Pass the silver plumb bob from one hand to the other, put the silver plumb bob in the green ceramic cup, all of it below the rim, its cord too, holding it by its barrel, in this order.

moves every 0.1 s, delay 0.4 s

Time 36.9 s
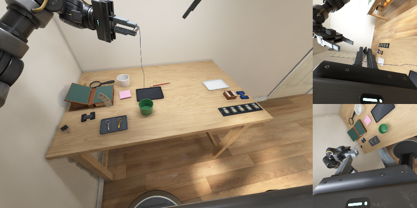C548 R515514366442581511579559481080e588480300 L486529360596519479481598503013e402533311

L500544500505500519500
L500544500504500519500e507490500
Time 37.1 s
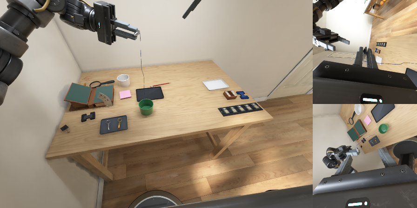C548 R515514366442581511579559481080e588480300 L486533360595524479476597504013e403532311

L500543500504500519500
L499543500505500519500
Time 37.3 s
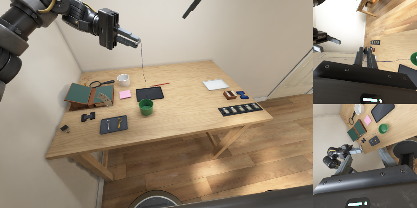C548 R515514366442581511579559481080e588480300 L486541359591535480465593506013e403530311

L499543500505500519500
L500543500505500519500
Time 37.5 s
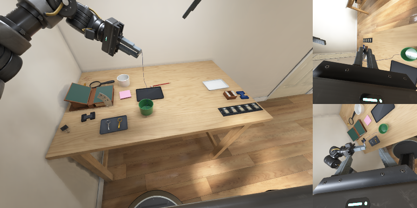C548 R515514366442581511579559481080e588480300 L486553360584551482450586510013e406528311

L500543500505499519500
L500543500505499518500
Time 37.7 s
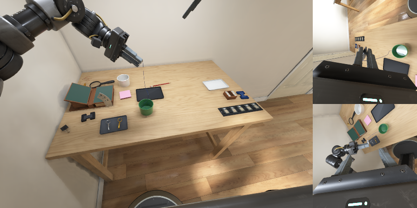C548 R515514366442581511579559481080e588480300 L486563360576563483438578513013e408526312

L499542500504500518500
L499542500504500518500
